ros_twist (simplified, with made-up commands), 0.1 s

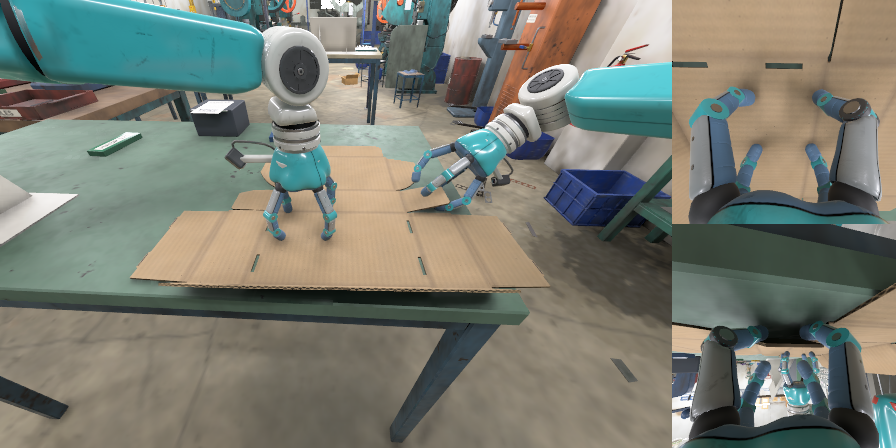R 543 -169 27, -10 72 -69, -76 39 52, 50, tips 0 -32 122, 32 0 123, 0 31 123, -31 0 123. L 476 50 15, 0 0 -100, 71 70 0, 82, tips 0 48 124, 48 0 123, 0 -48 123, -47 0 123. Base. Head 0 40. Camera 159 1 269, 77 0 -64, 0 -100 0

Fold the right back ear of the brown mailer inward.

right_twist: {linear: {x: -0.011, y: 0.004, z: 0.029}, angular: {x: -0.17, y: -0.01, z: -0.01}}
right_gripper: {position: 0.020}
right_thumb: {thumb_x: 0.000, thumb_y: 0.119, thumb_z: -0.045}
right_index: {index_x: -0.151, index_y: 0.000, index_z: -0.079}
right_middle: {middle_x: 0.000, middle_y: -0.148, middle_z: -0.076}
right_ring: {ring_x: 0.150, ring_y: 0.000, ring_z: -0.075}
left_twist: {linear: {x: 0.012, y: 0.005, z: -0.006}, angular: {x: 0.00, y: 0.00, z: -0.04}}
left_gripper: {position: 0.082}
left_thumb: {thumb_x: 0.000, thumb_y: 0.000, thumb_z: 0.000}
left_index: {index_x: 0.000, index_y: 0.000, index_z: 0.000}
left_middle: {middle_x: 0.000, middle_y: 0.000, middle_z: 0.000}
left_ring: {ring_x: 0.000, ring_y: 0.000, ring_z: 0.000}
cmd_vel: {linear: {x: 0.000, y: 0.000}, angular: {z: 0.00}}
head: {pan: 0.00, tilt: 0.00}
